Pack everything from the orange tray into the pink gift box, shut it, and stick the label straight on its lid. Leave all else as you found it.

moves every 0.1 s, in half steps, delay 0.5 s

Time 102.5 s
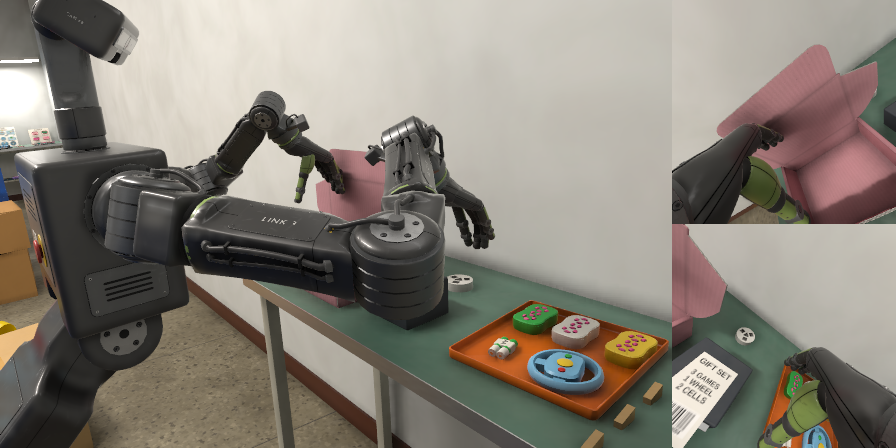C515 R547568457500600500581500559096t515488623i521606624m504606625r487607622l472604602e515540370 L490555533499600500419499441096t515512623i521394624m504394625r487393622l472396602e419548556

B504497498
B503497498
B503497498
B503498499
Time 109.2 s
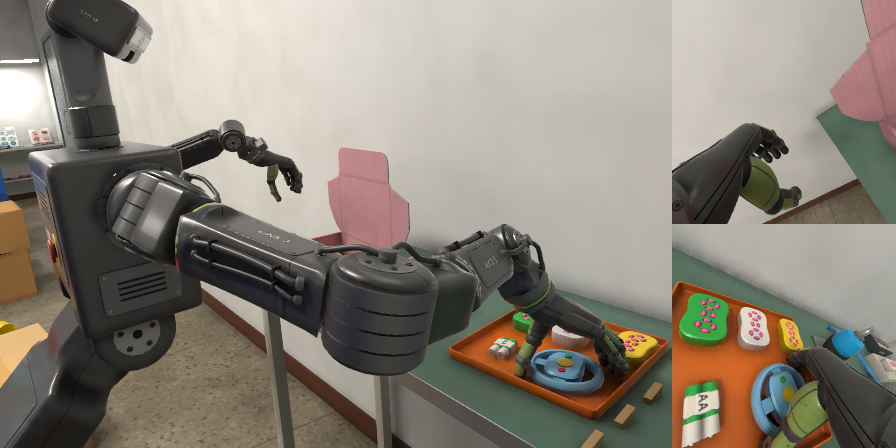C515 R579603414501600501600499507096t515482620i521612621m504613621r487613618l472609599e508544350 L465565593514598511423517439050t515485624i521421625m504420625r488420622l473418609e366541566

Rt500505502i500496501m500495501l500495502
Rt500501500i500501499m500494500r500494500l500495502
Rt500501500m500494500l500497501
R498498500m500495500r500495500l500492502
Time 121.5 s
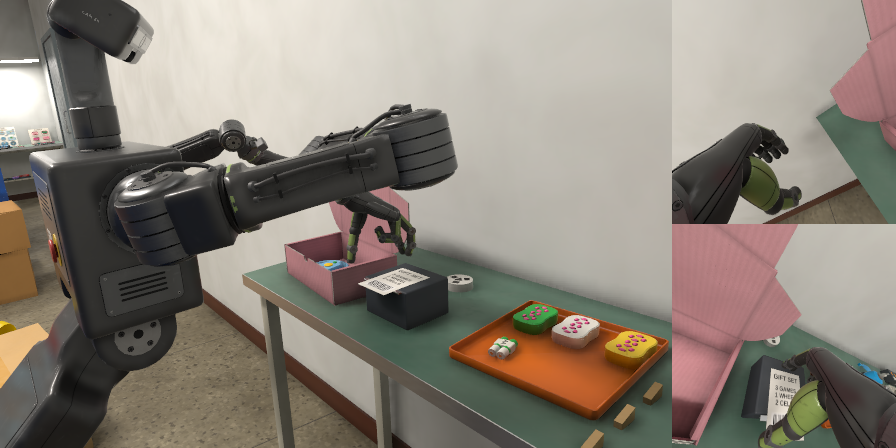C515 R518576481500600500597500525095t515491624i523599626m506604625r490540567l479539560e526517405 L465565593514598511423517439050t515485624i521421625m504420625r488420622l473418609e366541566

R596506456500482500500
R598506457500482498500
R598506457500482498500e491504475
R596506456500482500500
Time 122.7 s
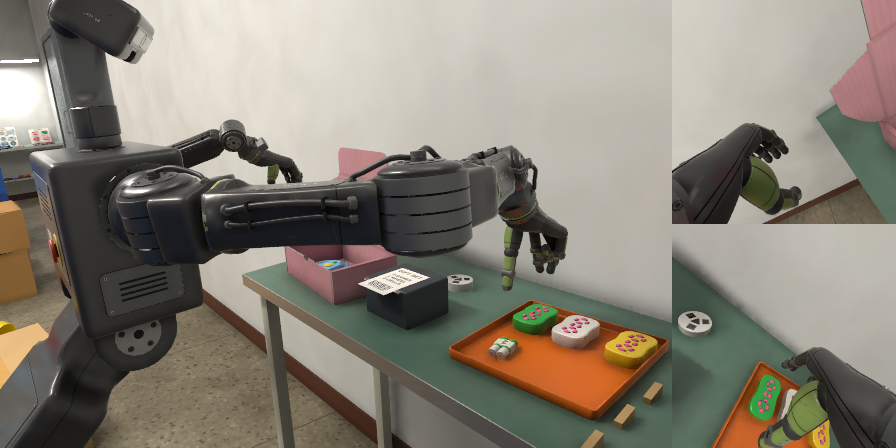C515 R580581451499600501580500560095t515491624i523599626m506604625r490540567l479539560e521527370 L465565593514599511423517439050t515485624i521421625m504420625r488420622l473418609e366541566

R498498500
hold
hold
R503526505498498500500
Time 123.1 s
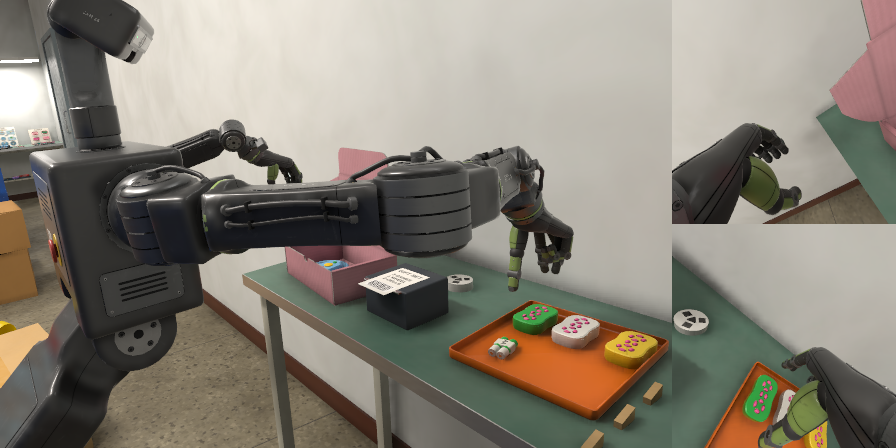C515 R581581451500600501579500561095t515491624i523599626m506604625r490540567l479539560e521527371 L465565593514599511423517439050t515485624i521421625m504420625r488420622l473418609e366541566

R506554508498496500500
R509566506
R507560504500498500500e507518514
R502544500e504508509
R497530497
R492514492
R486502489
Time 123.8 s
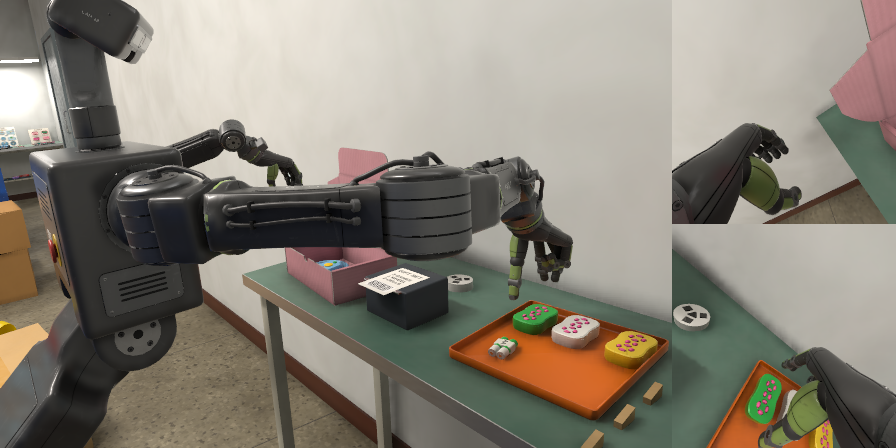C515 R582587452500600500578500562095t515491624i523599626m506604625r490540567l479539560e522529373 L465565593514599511423517439050t515485624i521421625m504420625r488420622l473418609e366541566

R484498488
R486498489
hold
R498502500
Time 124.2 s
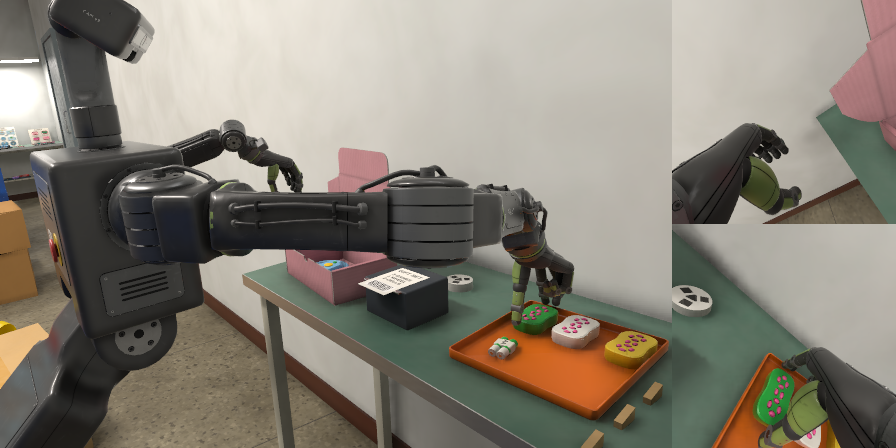C515 R583598453500600499578501563095t515491624i523599626m506604625r490540567l479539560e523532375 L465565593514599511423517439050t515485624i521421625m504420625r488420622l473418609e366541566

R503510503
R503516503
R502510500
hold
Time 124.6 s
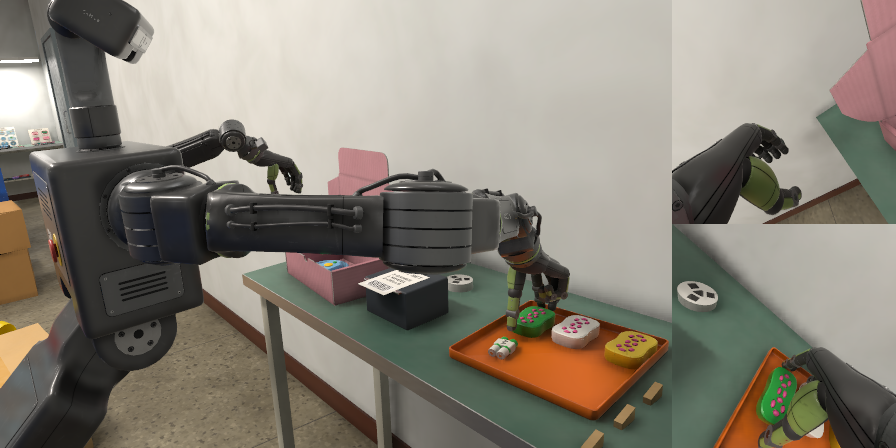C515 R580598450500600500578500563096t515491624i523599626m506604625r490540567l479539560e522532371 L465565593514599511423517439050t515485624i521421625m504420625r488420622l473418609e366541566

hold
R498498500
Rt500508501i500500499m500495500
Ri500500499
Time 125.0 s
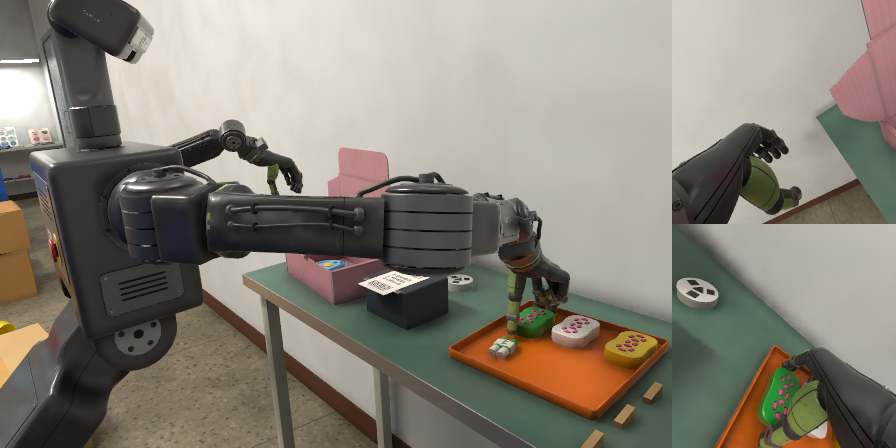C515 R580600451500600500578501563096t515491624i523599626m506604625r490540567l479539560e522533372 L465565593514599511423517439050t515485624i521421625m504420625r488420622l473418609e366541566

Rt500507500m500495500
Rt499500500i501507498m500495500
Rt500499500m500495500
Rm500495500
Ri500503499m500495500
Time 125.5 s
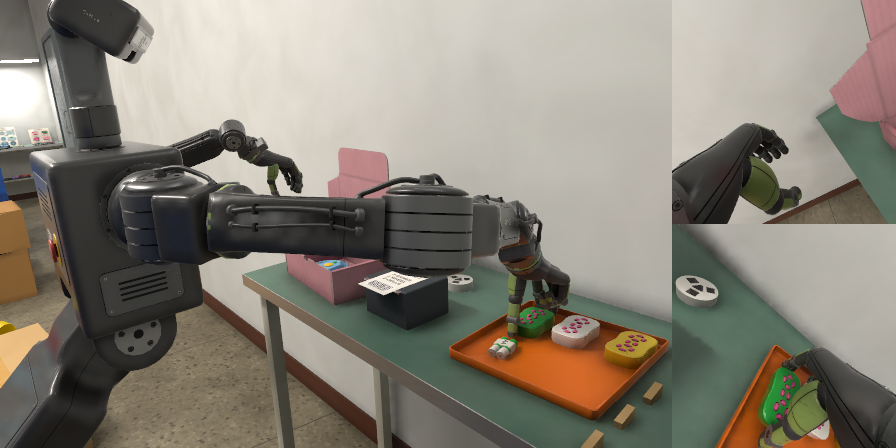C515 R581601451500600500578501563093t515492624i523599626m506602625r490540567l479539560e522533373 L465565593514599511423517439050t515485624i521421625m504420625r488420622l473418609e366541566

Rm500495500
Rm500495500
Rt500508501i500499500m500498500r500500499l500501499
Rt500517502i500495502m500495500r500500497l500500498
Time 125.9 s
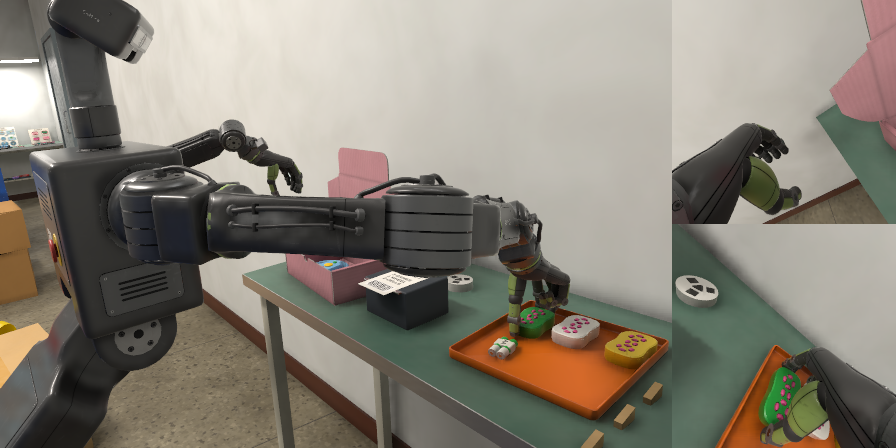C515 R581601451500600500578501563087t515496624i524601626m506595625r490540567l479539560e522533373 L465565593514599511423517439050t515485624i521421625m504420625r488420622l473418609e366541566

Rt500525501i500492502m500491499l501500497
Ri500493502m500487499r500500497l501500497
Rt500520500m500484498r500500497
Ri499494501r500500497l501501497
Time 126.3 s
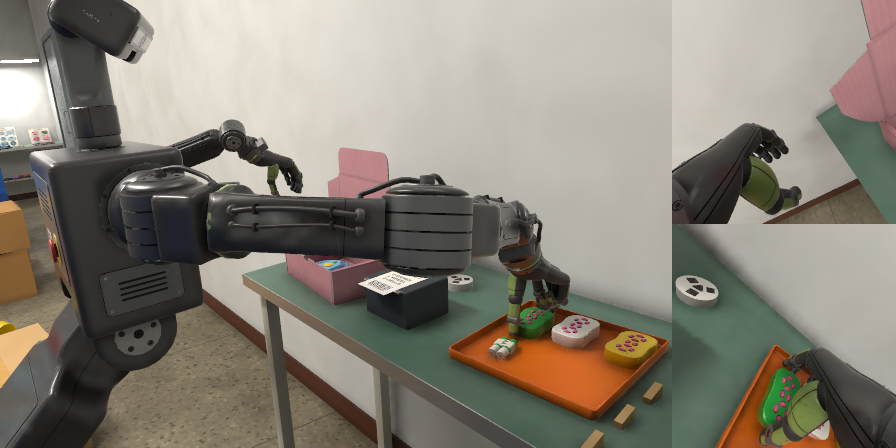C515 R581601451500600500578501563087t515494624i524602625m506591625r490540567l479539560e522533373 L465565593514599511423517439050t515485624i521421625m504420625r488420622l473418609e366541566

Rt500521500r500500497
Rm500486499r500500497l500500498
R498492498m500487499r500501497l500500498
R498466498
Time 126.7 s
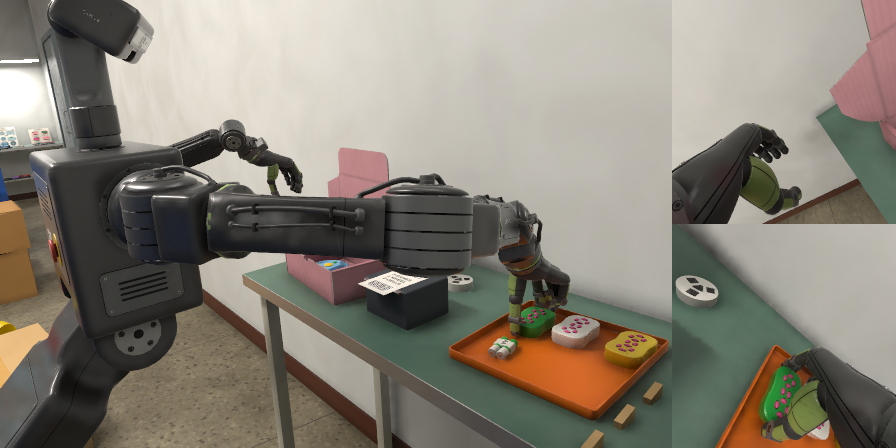C515 R581601451500600500578501563080t516501625i524597627m506593625r490540563l479539557e522533373 L465565593514599511423517439050t515485624i521421625m504420625r488420622l473418609e366541566

R498436500t500523501i500496501r500501498l500501498
R493412503
R484402507500498500500
R460414515500494500500r500501499l500501499e495466493
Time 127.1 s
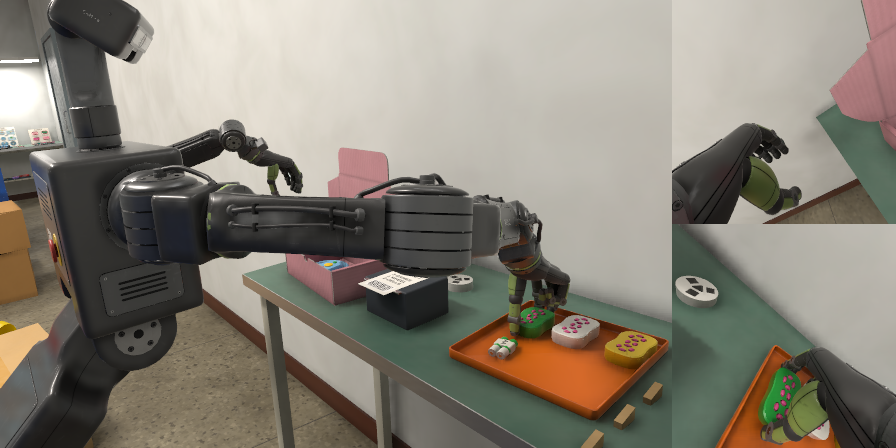C515 R581601451500600500578501563080t516498624i523596627m506591625r490540560l479540554e522533373 L465565593514599511423517439050t515485624i521421625m504420625r488420622l473418609e366541566

R435434526500492500500
R416464534500490500500
R407488538500490500500t499522501r500501499l500501499
R402498541500490502500
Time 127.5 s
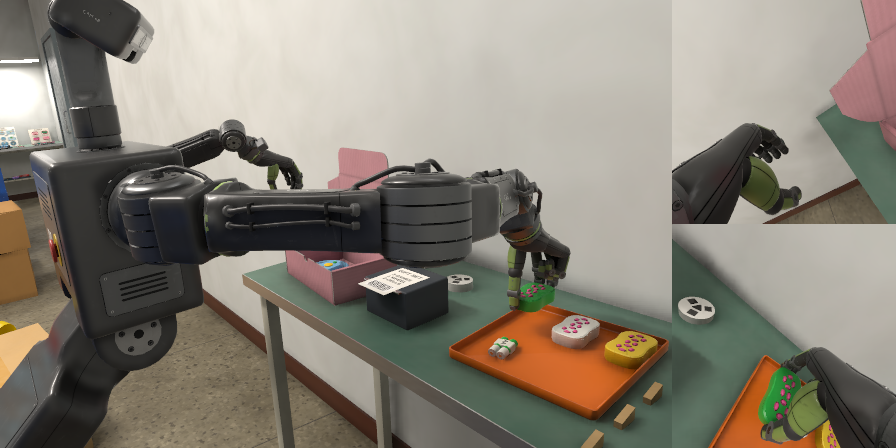C515 R580586451500600500578500563079t516499625i524596627m506592625r490541557l478540552e522530371 L465565593514599511423517439050t515485624i521421625m504420625r488420622l473418609e366541566

R404498542500488502500
R405498540500488500500e506490518
R405498540500488500500e508488527
R403498539500488500500e510490529
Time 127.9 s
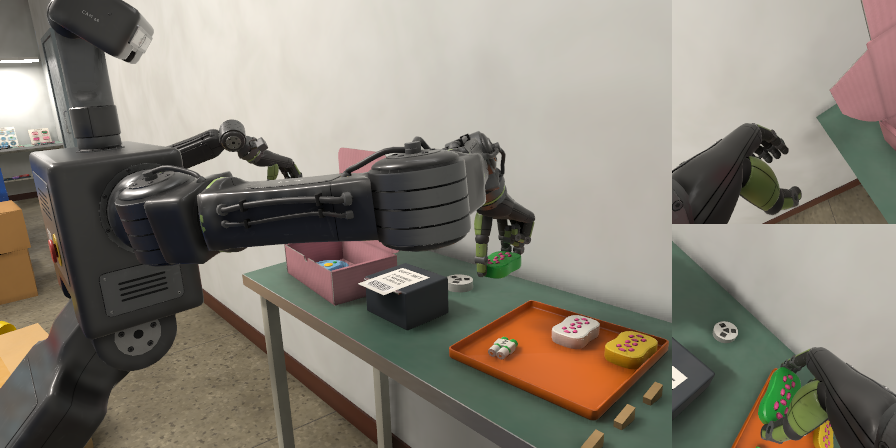C515 R565575457500600500574500568079t516499625i524596627m506592625r490542557l478541551e520524369 L465565593514599511423517439050t515485624i521421625m504420625r488420622l473418609e366541566

R404498542500488500500e512490538
R409500547500488500500
R413502556500488502500
R423502568500488502500
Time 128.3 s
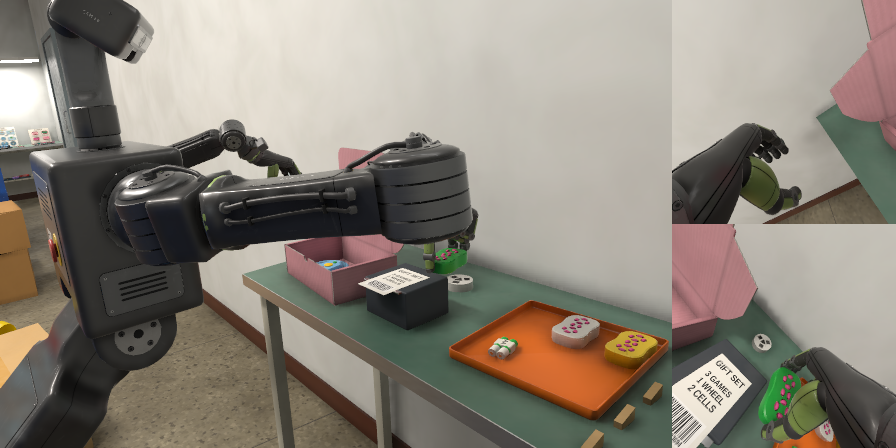C515 R544575467500600500568500574080t515499625i524596627m506592625r490542556l478542551e521523371 L465565593514599511423517439050t515485624i521421625m504420625r488420622l473418609e366541566

R435502577502486500500
R447504586502486500500e504492599
R458506593500488500500
R466506595500488500500
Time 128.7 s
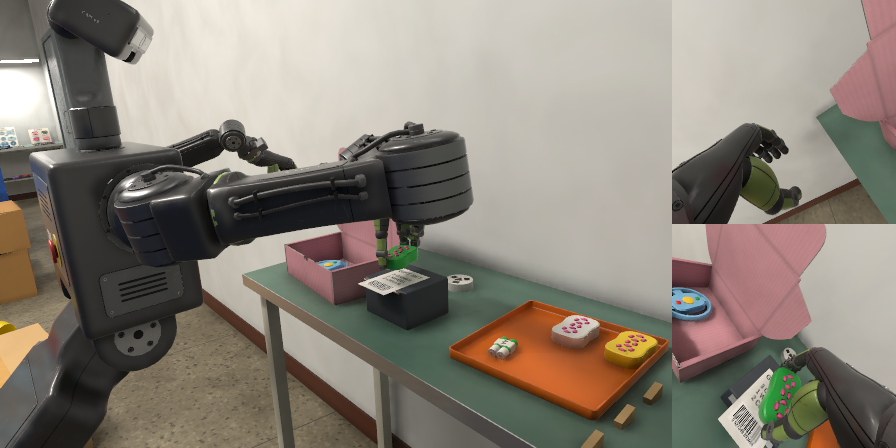C515 R523575477501600500561500579080t515499625i524596627m506592625r490542556l478542551e524521380 L465565593514599511423517439050t515485624i521421625m504420625r488420622l473418609e366541566

R469506591502490500500
R474502576502492500500
R481502555502492500500e485500556
R490500526e491498529
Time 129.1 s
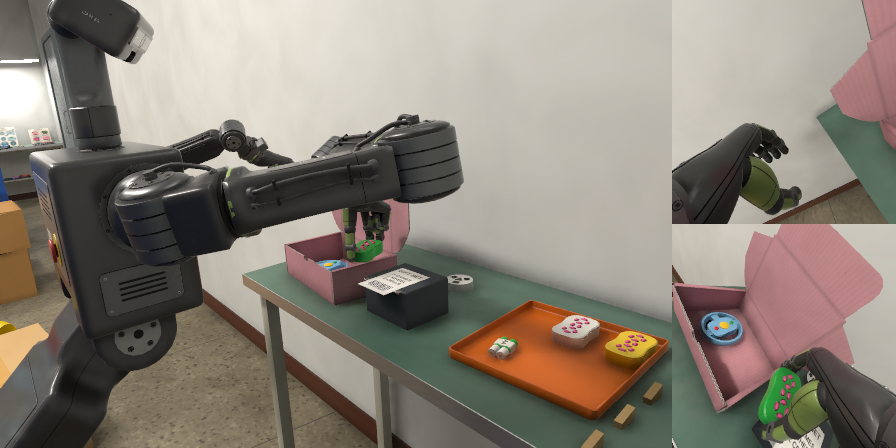C515 R510576495500600499552500585080t515499625i524596627m506592625r490542556l478542551e526520400 L465565593514599511423517439050t515485624i521421625m504420625r488420622l473418609e366541566

hold
R501498496
hold
hold
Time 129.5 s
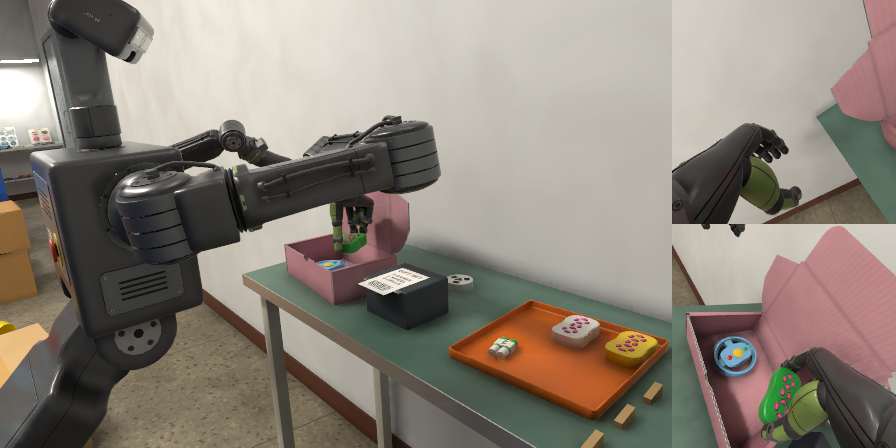C515 R504578514500600499546501589080t515499625i524596627m506592625r490542556l478542551e524521420 L465565593514599510423517439050t515485624i521421625m504420625r488420622l473418609e366541566

hold
hold
R503496497
hold
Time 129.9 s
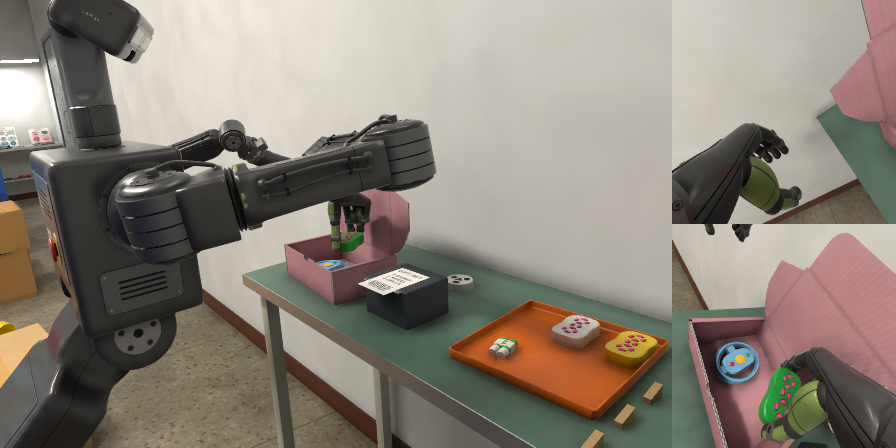C515 R503578516500600500545500589080t515499625i524596627m506592625r490542556l478542551e523521423 L465565593514599511423517439050t515485624i521421625m504420625r488420622l473418609e366541566

hold
R498498498
hold
R498510498
R499532496
R499548496
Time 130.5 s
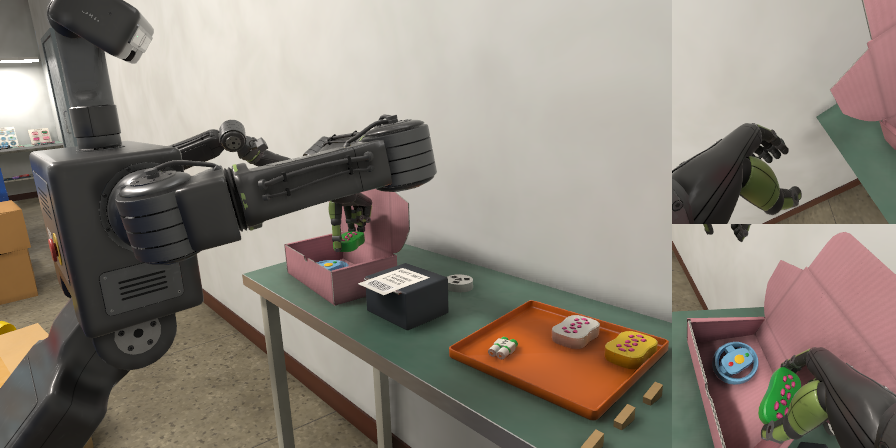C515 R504578516500600500545500589080t515499625i524596627m506592625r490542556l478542551e523521423 L465565593514599510423517439050t515485624i521421625m504420625r488420622l473418609e366541566

R499554496
R497554497
R497554497500500498500
R499550496e498522508
R499546496e499522506 Le500502500
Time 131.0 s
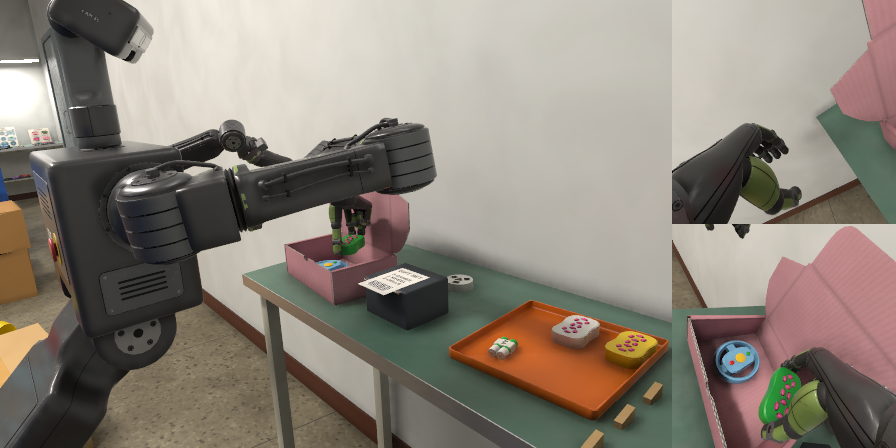C515 R503581516500600500545500589080t515499625i524596627m506592625r490542556l478542551e523523423 L465565593514599511423517439050t515485624i521421625m504420625r488420622l473418609e366541566

R498532498
hold
hold
Rt500522500i498496501m501486499r499501500
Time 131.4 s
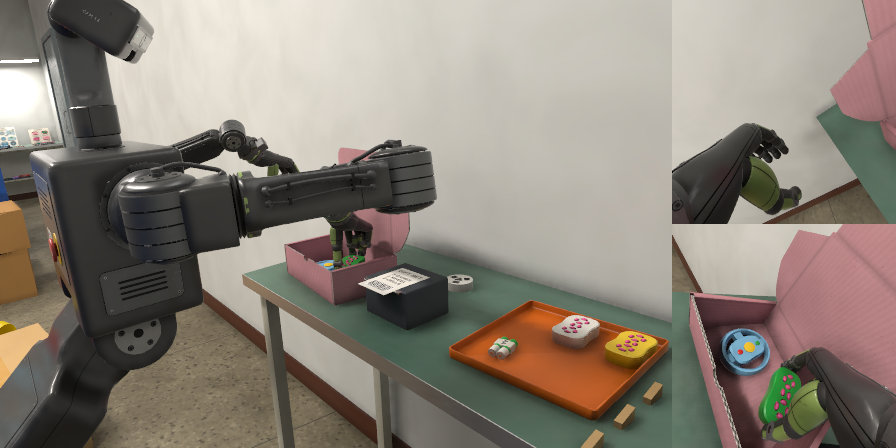C515 R503594516500600500545500589080t515499625i524596627m506592625r490542556l478542551e523531424 L465565593514599511423517439050t515485624i521421625m504420625r488420622l473418609e366541566

hold
Rt500511501i499498501m500493500
Rt500499500i501500500m499500500r501499500
Rt500497500i501501500m500502500
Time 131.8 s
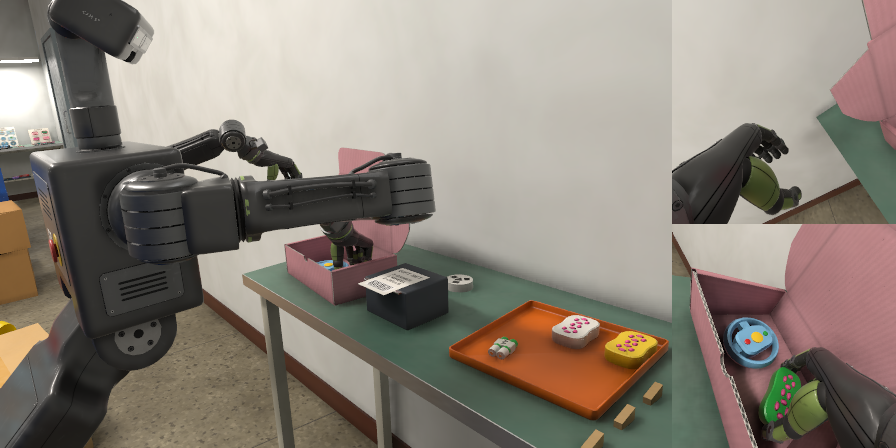C515 R503601516500600500545500589080t515499625i524596627m506592625r490542556l478542551e523534425 L465565593514599511423517439050t515485624i521421625m504420625r488420622l473418609e366541566

Rt500496500m500504500
hold
hold
Rt500499500i500502499m500506500r500499502l500499501
Rt500498500i500504499r500499504l500499503
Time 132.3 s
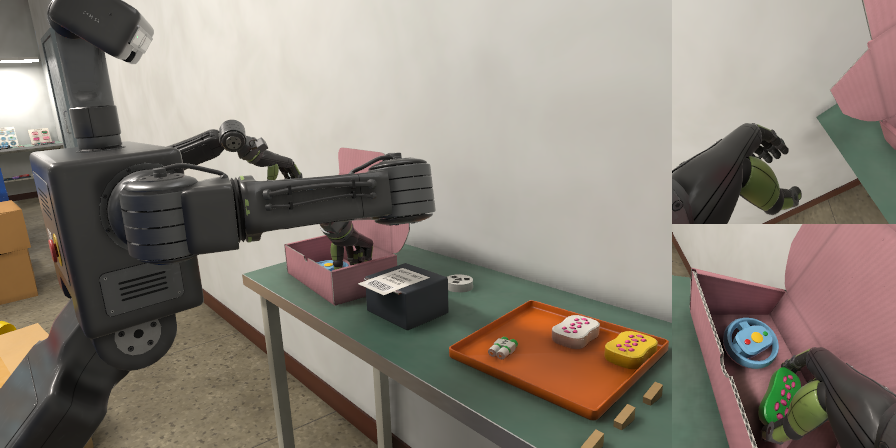C515 R503601516500600500545500589081t515498625i523597627m506593626r490543556l478542551e523534425 L465565593514599511423517439050t515485624i521421625m504420625r488420622l473418609e366541566

Ri500503499r500497504l501498506
Rt500498500i500502500r499499506l501499504
Ri500501500
Rl500500502
Ri500501500r500500502
R500484498r500500502
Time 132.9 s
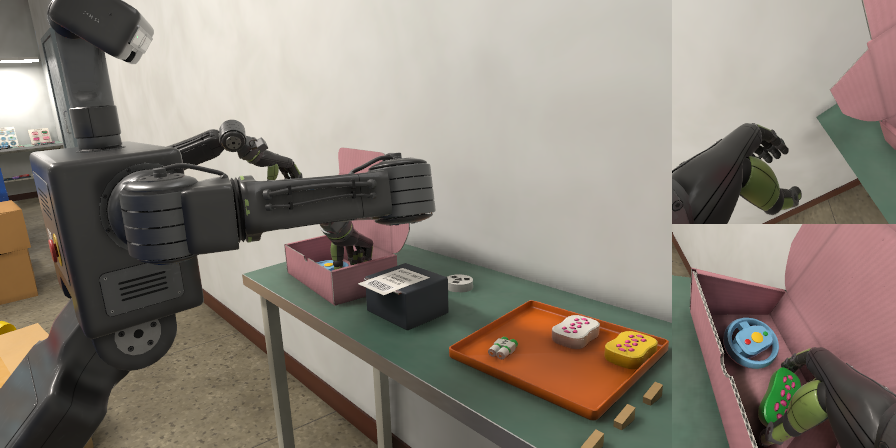C515 R503601516500600500545500589091t515493625i524599626m506601626r491541558l478541552e523534425 L465565593514599510423517439050t515485624i521421625m504420625r488420622l473418609e366541566

R500460498r500500502l500500501
R499436496l500500501
R499422496e502454492
R498422498e499452496
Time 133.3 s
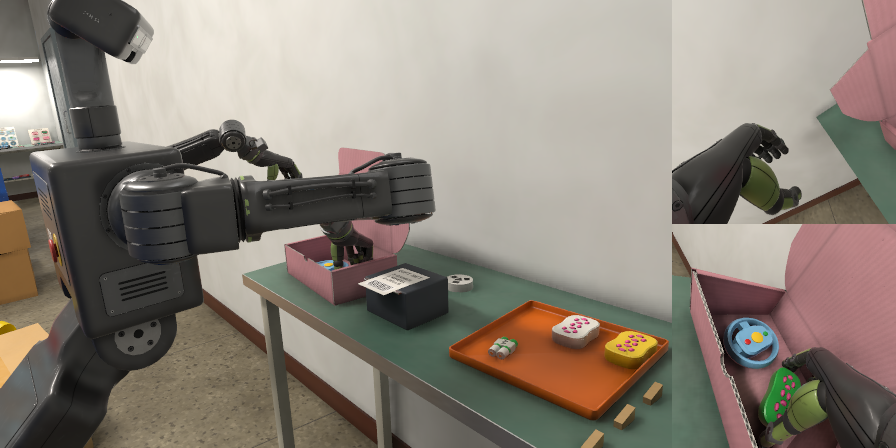C515 R503601516500600500545500589095t515492624i524601626m506602626r490540563l478540556e523534425 L465565593514599511423517439050t515485624i521421625m504420625r488420622l473418609e366541566

R498436498l501499501e496460499
R498462498
R500480498
hold
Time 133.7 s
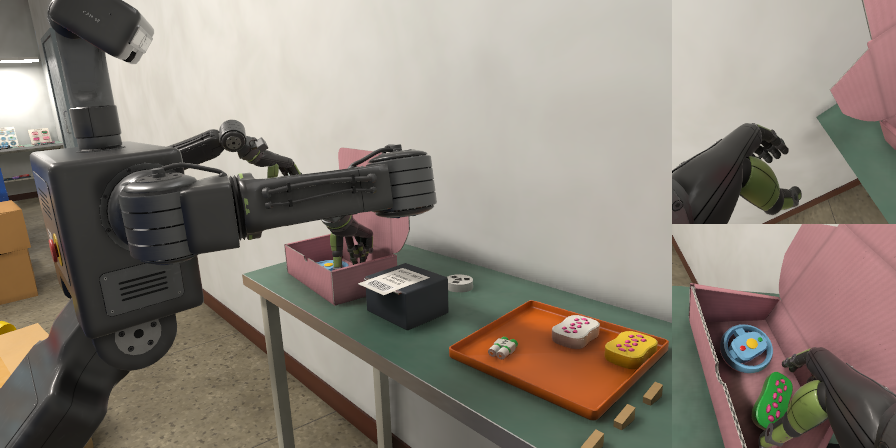C515 R503596516501600500545500589095t515491624i524601626m506602626r490540565l478540558e523530424 L465565593514599510423517439050t515485624i521421625m504420625r488420622l473418609e366541566

hold
hold
R510496476500510500500t500513500i500492499m500489499
R523492454500522500500
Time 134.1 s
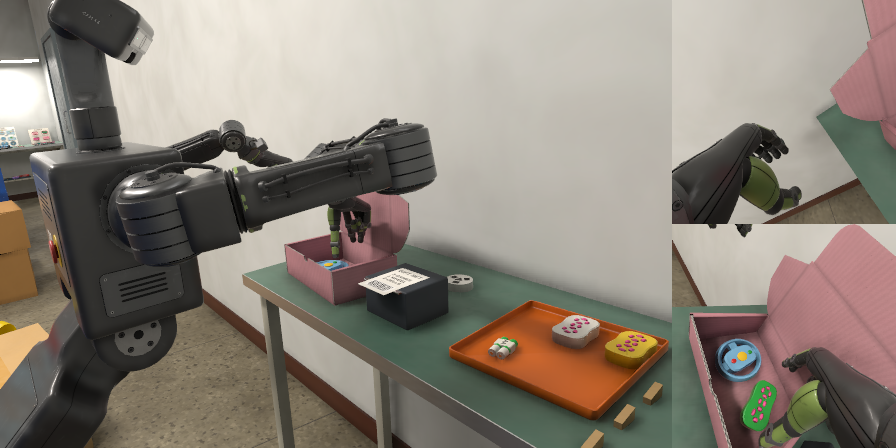C515 R503580516501600500545500589095t515491624i524601626m506602626r490540566l479539559e523522423 L465565593514599511423517439050t515485624i521421625m504420625r488420622l473418609e366542566

R532488440500530500500t500511500i500492499m500489500
R535488430500536500500i500492500
R535488428500538500500t500504500i500495500m500495500
R536488430500536500500i500495500m500496500e504486454
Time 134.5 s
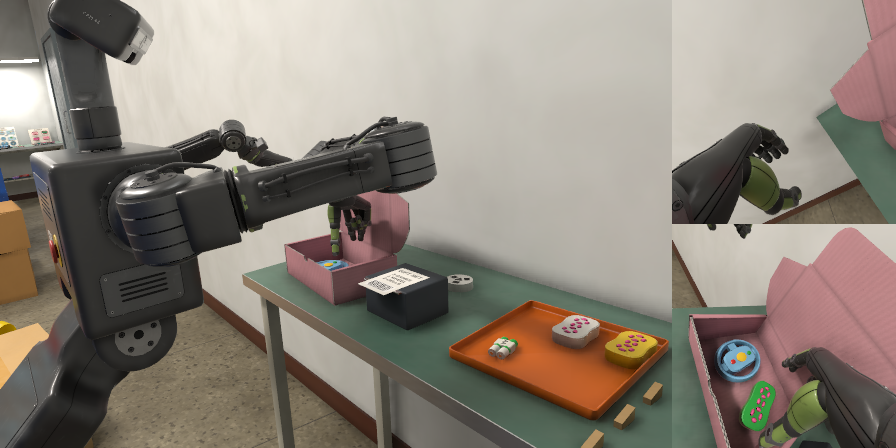C515 R503580515500600500546500589094t515492624i524601626m506602626r490540566l479539559e523522423 L465565593514599510423517439050t515485624i521421625m504420625r488420622l473418609e366542566

R536490430500536500500t500504500i500501500m500498500
R538490431500536500500t501510500i500497500m500496500r500501498l500500498
R544494434498536500500t500503500i500498500m500499500r500501500l501500500
R551494440498538500500t500498500i500499500r500500501l500500501
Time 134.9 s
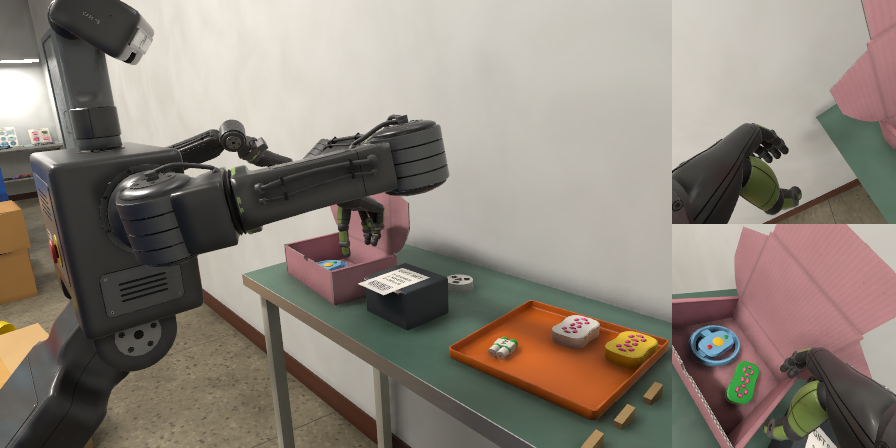C515 R510578502500600500566500575068t515505624i524588626m506589625r490540566l479539559e525521414 L465565593514599511423517439050t515485624i521421625m504420625r488420622l473418609e366542566

R555498447500536502500e497494467
R560498452500536500500e498498471
R564500455500538500500e500504475
R565504457500536500500
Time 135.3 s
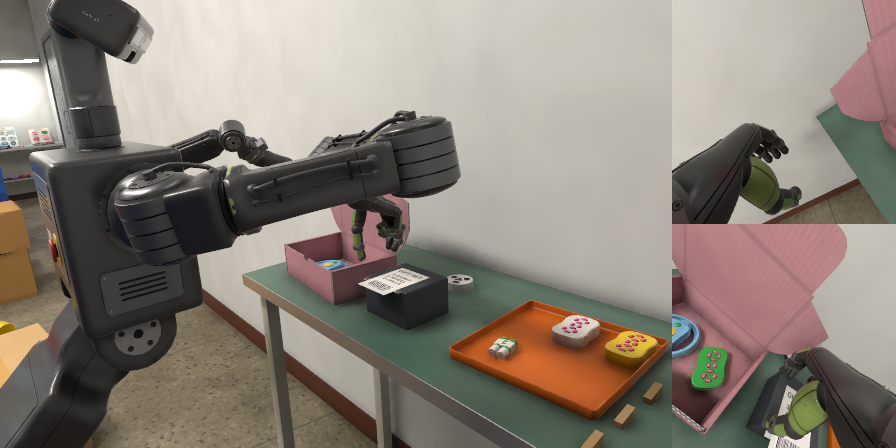C515 R519576487500600501584499554057t515512624i524585626m506585625r490540565l479539558e526519403 L465565593514599510423517439050t515485624i521421625m504420625r488420622l473418609e366541566

R567504458498536500500
R569502458498536500500
R569502460500536500500
R567502460500538500500
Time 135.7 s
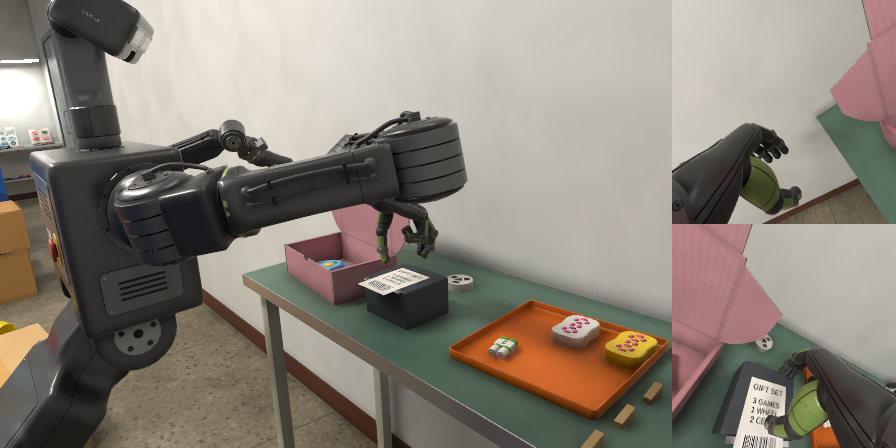C515 R531576476500600500596500529061t515509624i524585626m506585625r490540566l478539560e526519394 L465565593514599511423517439050t515485624i521421625m504420625r488420622l473418609e366541566

R567504460500536498500e499498496
R567504460500536498500
R567500460500536500500
R567502460500536500500
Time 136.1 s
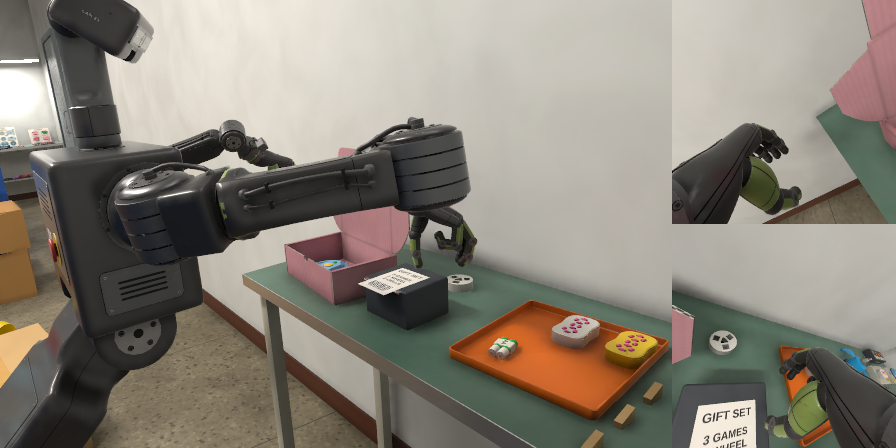C515 R547577467499600500600501501061t515508624i524585626m506585625r490540566l478539560e526520390 L465565593514599511423517439050t515485624i521421625m504420625r488420622l473418609e366541566

R567504460500538500500
R567502460500538500500
R567502460500536498500
R567504460500536498500e503502530
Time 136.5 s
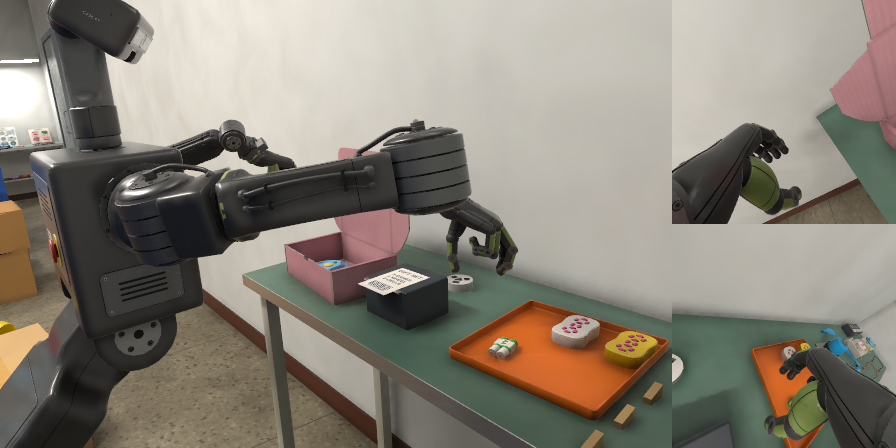C515 R562578459500600500596500473061t515508624i524585626m506585625r490540566l478539560e526521389 L465565593514599511423517439050t515485624i521421625m504420625r488420622l473418609e366541566

R567502460500536500500
R564500461500534500500
R553502467498528498500
R539502474498522498500
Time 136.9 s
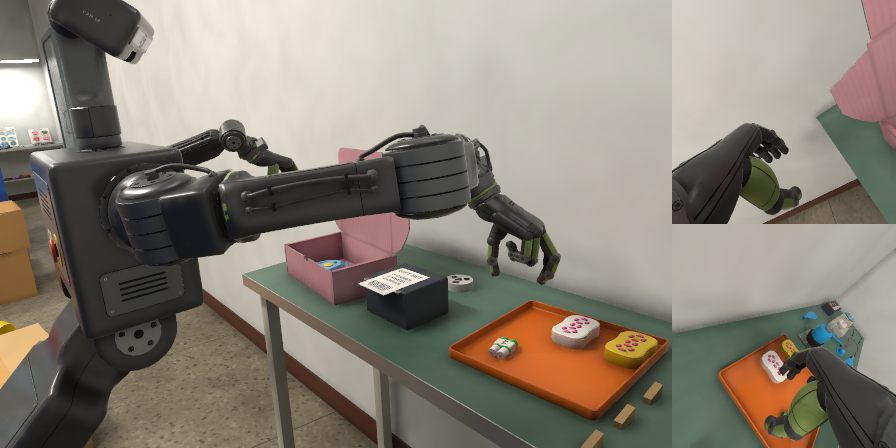C515 R577579450499600500585501447061t515508624i524585626m506585625r490540566l478539560e526523391 L465565593514599511423517439050t515485624i521421625m504420625r488420622l473418609e366541566

R520500486500512498500
R505498495
hold
hold
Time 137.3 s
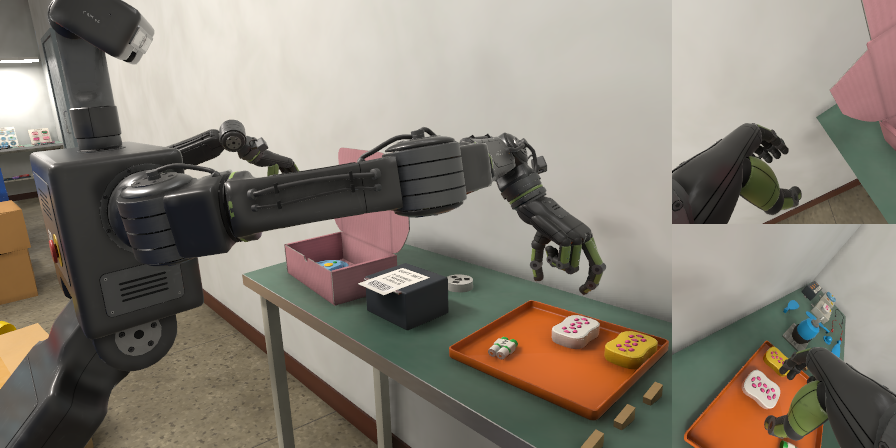C515 R592580442499600500568501427061t515508624i524585626m506585625r490540566l478539560e527524398 L465565593514599511423517439050t515485624i521421625m504420625r488420622l473418609e366541566

R499522496
R499546494
R499558494498500500500
R499556494
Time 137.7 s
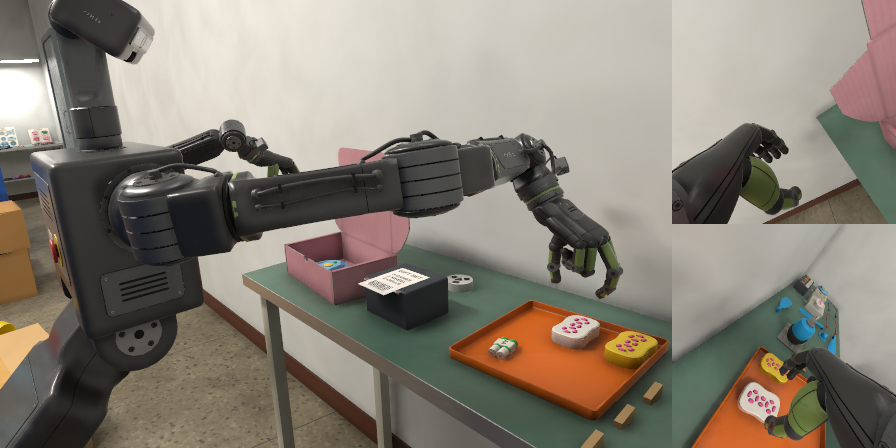C515 R596580439500600500562500422061t515508624i524585626m506585625r490540566l478539560e527526403 L465565593514599511423517439050t515485624i521421625m504420625r488420622l473418609e366541566

R499548496500498500500
R498540498
R498534500e498514508
R498530500e500510510
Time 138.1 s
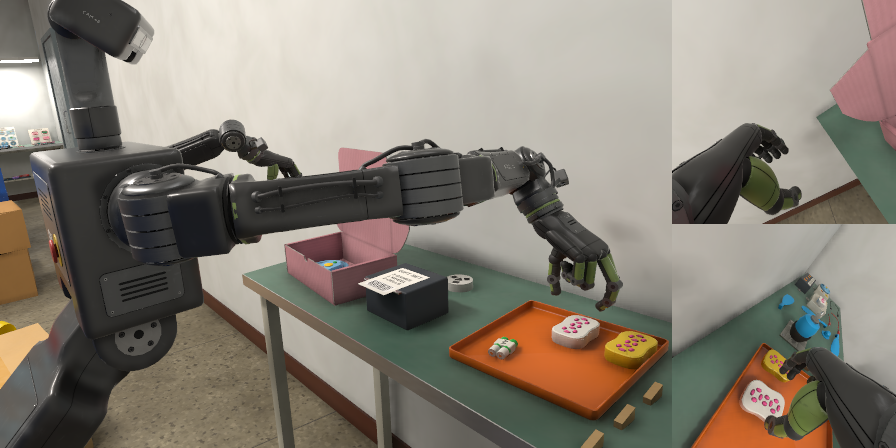C515 R596585439500600500562500422061t515508624i524585626m506585625r490540566l478539560e527528402 L465565593514599511423517439050t515485624i521421625m504420625r488420622l473418609e366541566

R498518498
R498504498
hold
hold
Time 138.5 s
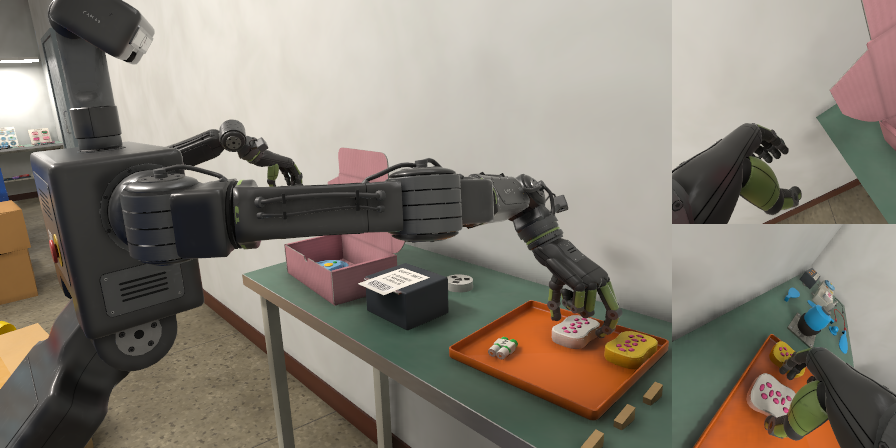C515 R596598438500600499563500422061t515508624i524585626m506585625r490540566l478539560e527534403 L465565593514599511423517439050t515485624i521421625m504420625r488420622l473418609e366541566

Rt500505500i500496500m500495500
hold
Ri500496500m500495500
Rt500504500i500495500m500495500
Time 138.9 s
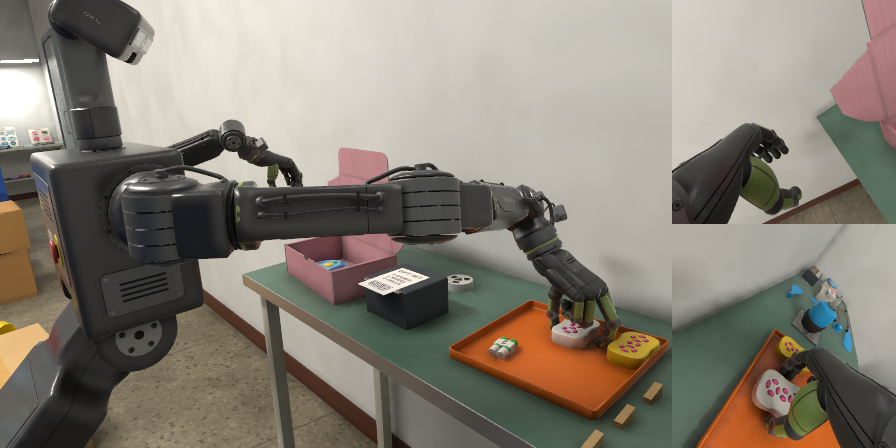C515 R596601438500600499563500422061t515508624i524585626m506585625r490540566l478539560e527535404 L465565593514599511423517439050t515485624i521421625m504420625r488420622l473418609e366542566

Rt500504500i500495500m500495500
Rt500504500i500495500m501498500
Rt500499500i500494500m501501500
Rt500505499i500498499m500497499r500500499
Rt501514498i499495499m500493498r500500497l501500498
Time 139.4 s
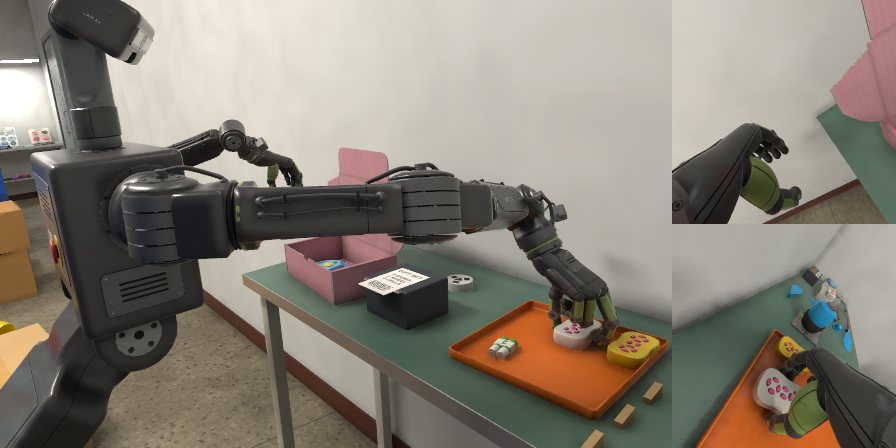C515 R596601438500600500563500422053t515513624i524582626m506580625r490540566l478539560e527535404 L465565593514599511423517439050t515485624i521421625m504420625r488420622l473418609e366542566

Rt502523496i499492498m499489497
Rt502522496i499490498r500500497l501500497
Rt501522496i499488498m500488497r500500497l501500497
Rr500500497
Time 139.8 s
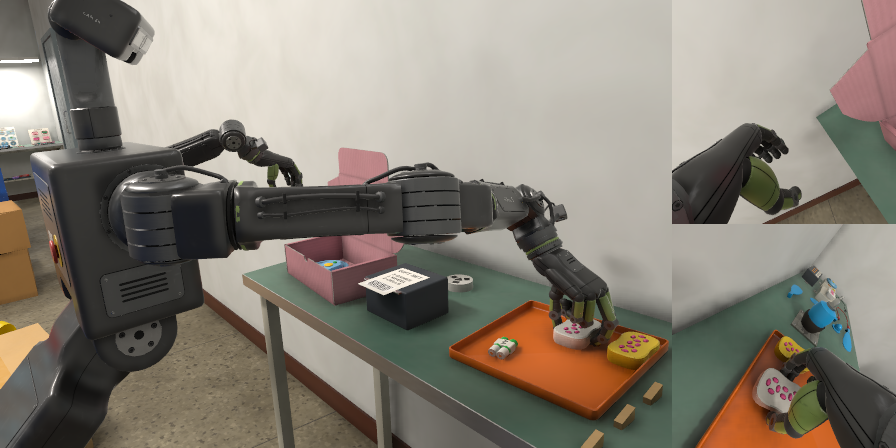C515 R596601438500600500563500422049t515513625i524577626m507578626r490540566l478539560e527535404 L465565593514599511423517439050t515485624i521421625m504420625r488420622l473418609e366542566

Rt501522496r500500497l500500498
Rr500500497l500500498
R498492500
R498464500r500501497l500501498
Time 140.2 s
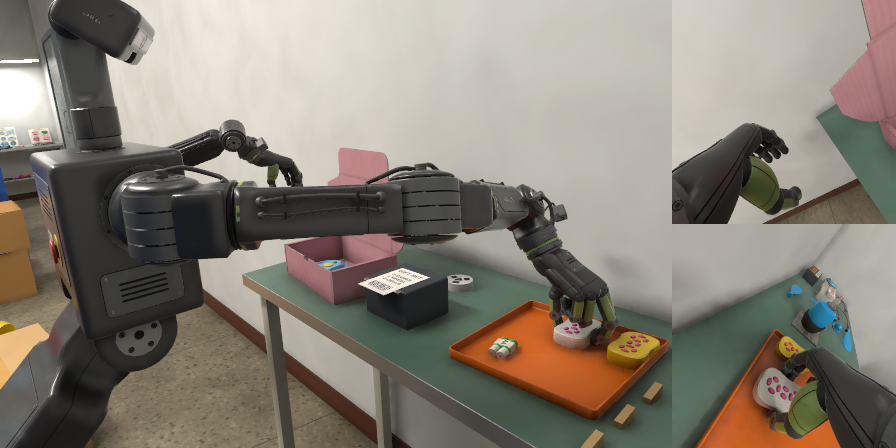C515 R596601438500600500563500422047t515515624i524577625m506577625r490540564l479539558e527535404 L465565593514599511423517439050t515485624i521421625m504420625r488420622l473418609e366542566

R498432498
R492410500
R482402506500498500500r500501499l500501498
R457416517500492500500e497454477
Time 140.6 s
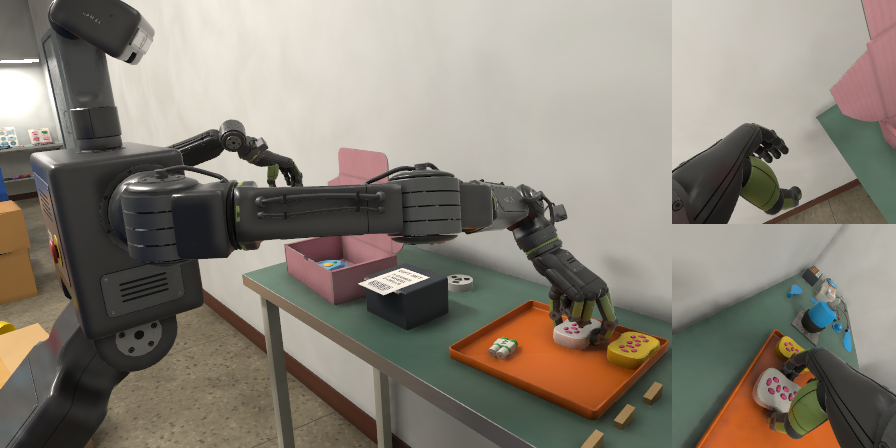C515 R596601438500600500563500422046t515515624i524576625m507576625r490540560l479539555e527535404 L465565593514599511423517439050t515485624i521421625m504420625r488420622l473418609e366542566

R430438529500488500500e497460470
R411466537500486500500r499501499l500501500e498478475
R404488542500484500500e498490483
R402500543500482502500e499498494
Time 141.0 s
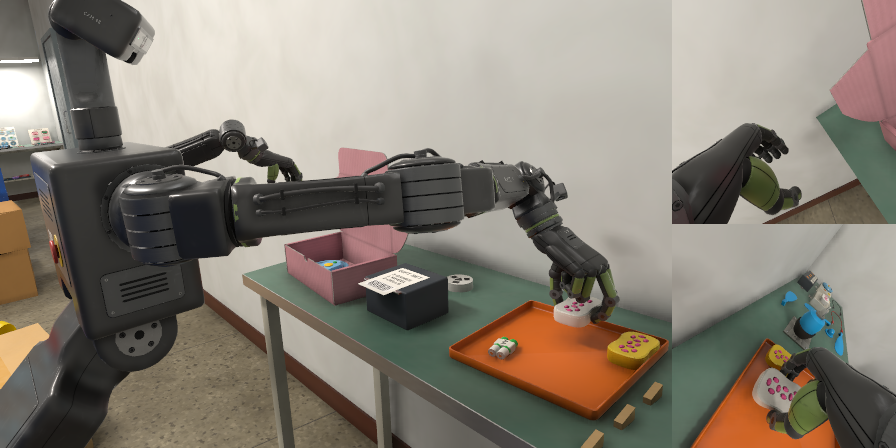C515 R596591438500600499563500422046t515515624i524576625m507576625r490541558l479540553e527529402 L465565593514599511423517439050t515485624i521421625m504420625r488420622l473418609e366542566

R401500545500482502500e500496502
R401500545500484500500e499486514
R401500545500484500500e495464521
R401500549500482502500e493458537
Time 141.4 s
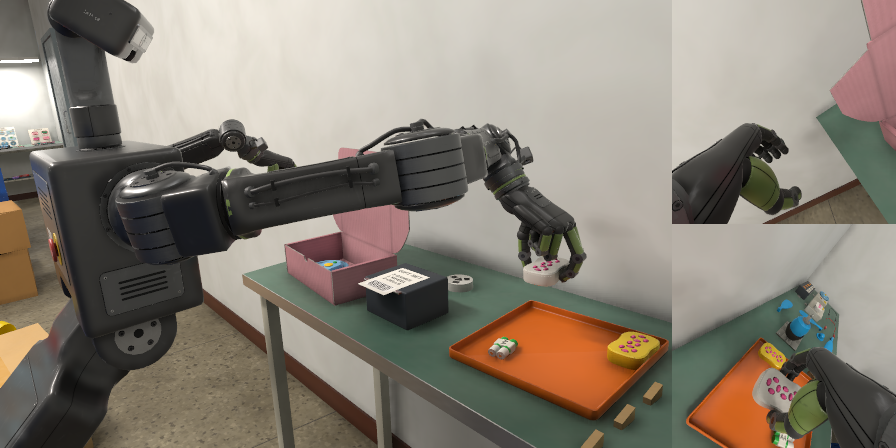C515 R584575443501600500568499427046t515515624i524576625m507576625r490541557l478541551e526521396 L465565593514599511423517439050t515485624i521421625m504420625r488420622l473418609e366541566

R404500552500482502500e491458549
R410502560502482502500e489464559
R419502566502482502500e484464570
R425502575500484502500e481474582
